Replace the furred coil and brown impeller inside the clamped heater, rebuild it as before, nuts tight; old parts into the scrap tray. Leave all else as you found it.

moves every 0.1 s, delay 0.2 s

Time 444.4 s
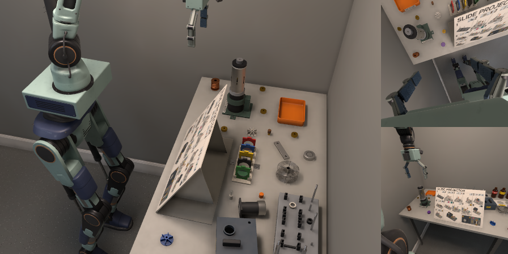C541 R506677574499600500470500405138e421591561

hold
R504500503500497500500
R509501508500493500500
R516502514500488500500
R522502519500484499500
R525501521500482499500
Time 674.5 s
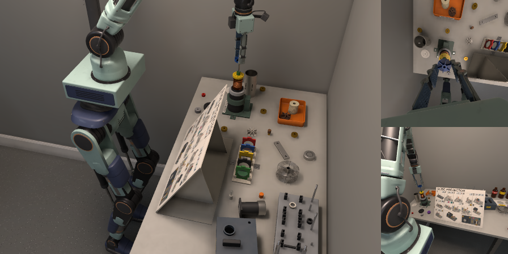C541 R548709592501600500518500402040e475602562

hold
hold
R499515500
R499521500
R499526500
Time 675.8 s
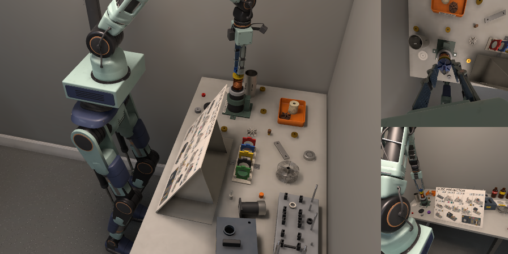C541 R548722592501600500518500402040e480606562

hold
R499509500
R499505500
R499501500
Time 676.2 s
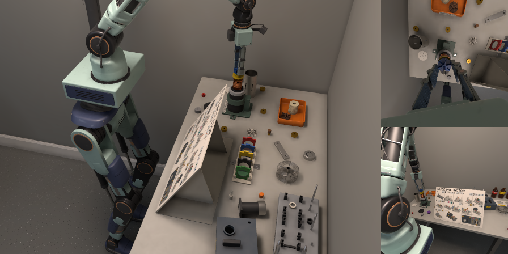C541 R548722592501600500518500402040e480606562

R499498500
R499497500
hold
hold
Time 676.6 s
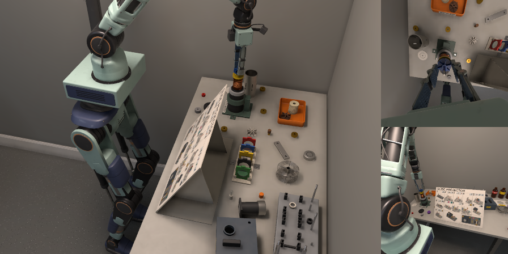C541 R548722592500600500518500402040e480606562

R499498500500500500514
R499499500
R499500500
hold
hold
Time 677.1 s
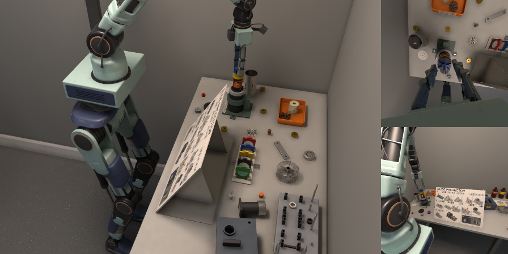C541 R548722592500600500518500402054e480605562

hold
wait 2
R500492500
R500482500500501500500
R500469500500504500500
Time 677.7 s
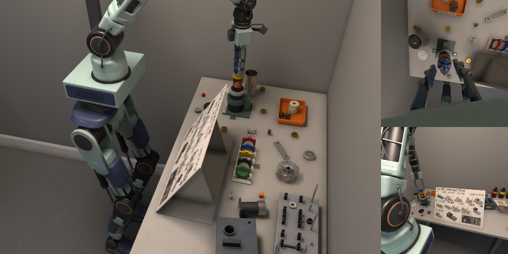C541 R548722592500600500518500402054e480606562

R498461502500506500478
R490467508500506500500
R479478515500506500500
R467490524500507501500
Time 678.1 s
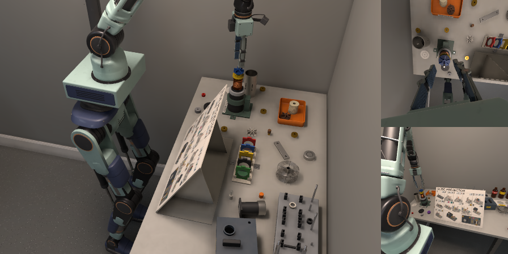C541 R548710592500600500513500401053e474601563

R459498530500507501500
R456503533500507501500
R457507531500508500500
R461519529501509500500
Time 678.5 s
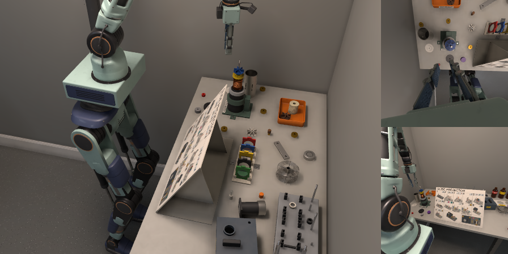C541 R534704602500600500503500400032e464595567

R468532524501509501500e503502506
R479544516500509501500e519508505
R490550507500508501500e528513507
R495554504501508501500
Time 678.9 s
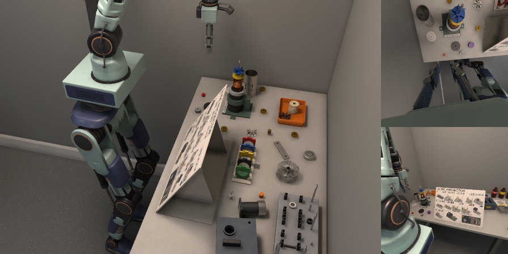C541 R517712614501600500490500401032e458593572

R499554501501507500500
R500555500500505500500
R500554500500503500500
R500550500
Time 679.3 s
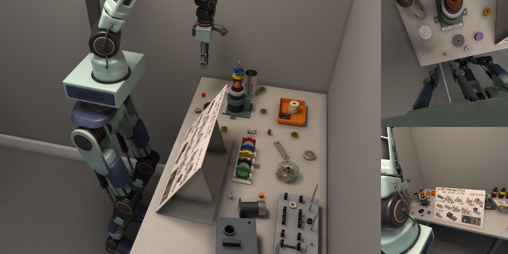C541 R514735616500600500478500403032e472600576

R499546499
R500533500
R500519500
R500508500
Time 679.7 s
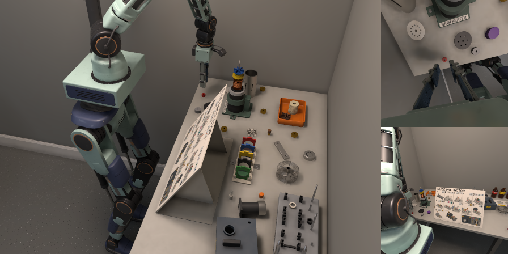C541 R514760616499600500475499403032e487614586

R500504500
hold
hold
hold
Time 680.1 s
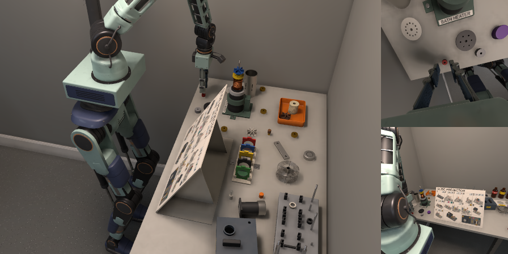C541 R514763616500600500475500403032e488615587

R500505500
R500510500
R499513500
R500513500
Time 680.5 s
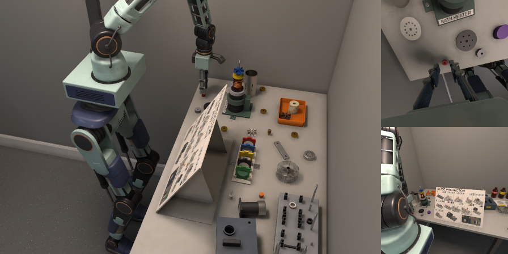C541 R514766616500600500475500403032e490617589

R500511500
R500508500
R500504500
hold
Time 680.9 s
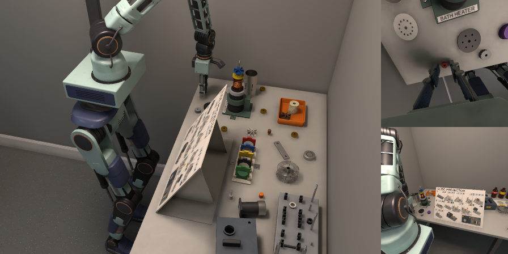C541 R514770616500600500475500403032e492620591

hold
R499500500500500500468
hold
hold
hold
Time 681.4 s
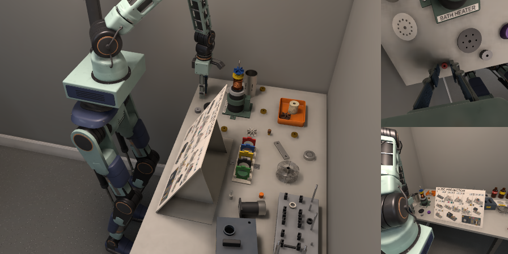C541 R514771616500600500475500403031e492620591

hold
hold
hold
hold
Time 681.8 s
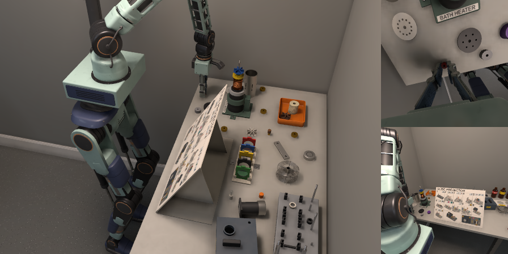C541 R514771616500600500475500403016e492620591

R500493500
R500484500
R501470500e487480483
R501458500e480474477
